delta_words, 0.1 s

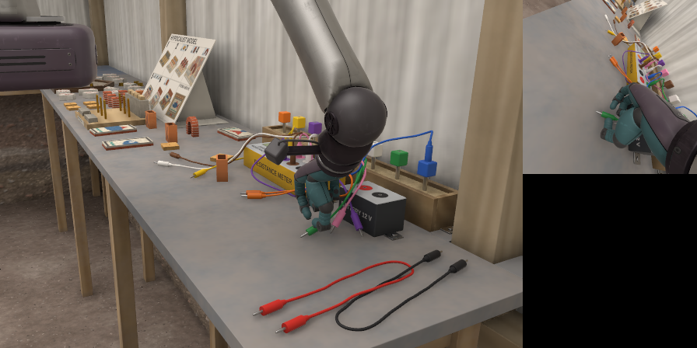R 88 331 757, 7 99 7, -31 -4 95, 10, tips 17 29 106, 17 65 108, 7 43 74, -10 40 66, -22 39 60. Base. Camera 352, 0 31 95, 100 -1 0

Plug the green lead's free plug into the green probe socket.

R right 7 down 15 away 5 tipnear 3 ccw 2 open 1t500500501i500500500m500500499r500501499l500501500 B500500500
